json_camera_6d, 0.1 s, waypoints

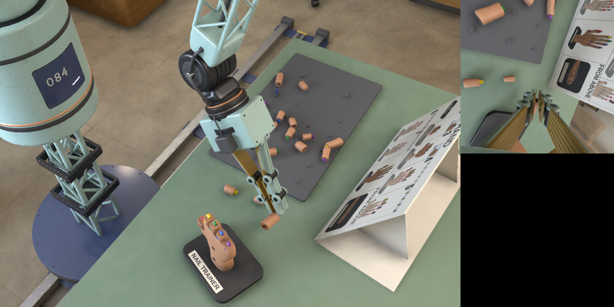R 100 110 1058, 42 84 34, 71 -8 -70, 7. Base. Camera 968, -5 -63 -78
{"arm": {"position": [0.100, 0.110, 1.058], "rotation": [0.556, -0.541, 0.631, 0.715, -0.077, -0.695], "gripper": 0.007}, "base": [0.000, 0.000, 0.000]}

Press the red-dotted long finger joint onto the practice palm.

{"arm": {"position": [0.087, 0.101, 1.049], "rotation": [0.723, -0.434, 0.537, 0.546, -0.117, -0.829], "gripper": 0.000}, "base": [0.000, 0.000, 0.000]}
